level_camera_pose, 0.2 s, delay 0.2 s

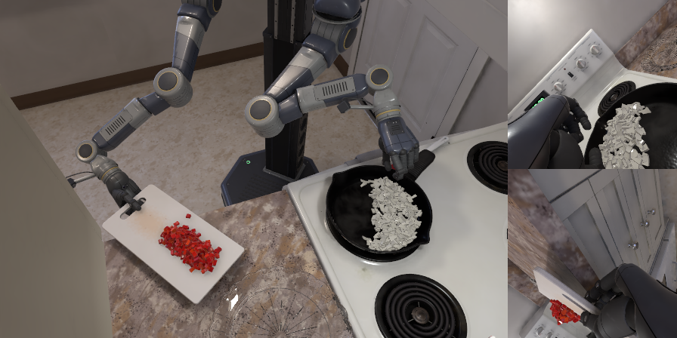R -336 888 558, 71 -33 -62, 19 94 -29, 3, tips 16 37 124, 24 55 126, 3 55 125, -12 53 121, -27 50 109. L 316 787 582, 14 90 -42, -10 43 90, 16, tips 17 -26 106, 17 -69 107, 6 -43 74, -10 -40 66, -21 -39 60. Camera 1829, -3 79 61, 100 3 0
R416722390571467438519594471003t500500500i500500500m500500500r500500500l500500500 L579697395514590458490543590016t500500500i500500500m500500500r500500500l500500500

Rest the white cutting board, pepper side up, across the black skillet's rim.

R416720390571465439520593470000t503531485i495478489m501493497r500497499l500499500 L598698412517592464470540587016m500499500r500501499
